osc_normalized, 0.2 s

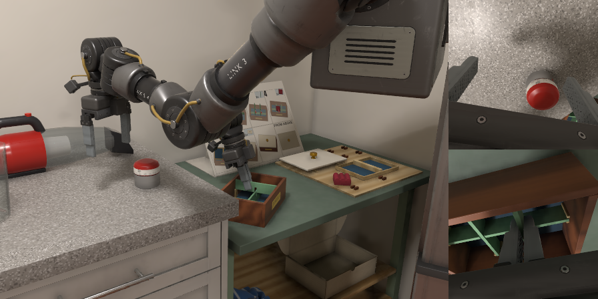R 415 -237 835, -35 -3 -94, 8 -100 0, 4. L 626 97 1019, 0 0 -100, 0 -100 0, 110. Base. Camera -72 866 1339, 43 -84 -31, -89 -46 1

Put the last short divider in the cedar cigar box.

[-0.001, 0.000, -0.007, 0.000, 0.000, 0.000, 1.00, 0.000, 0.000, 0.000, 0.000, 0.000, 0.000, -1.00, 0.000, 0.000, 0.000]
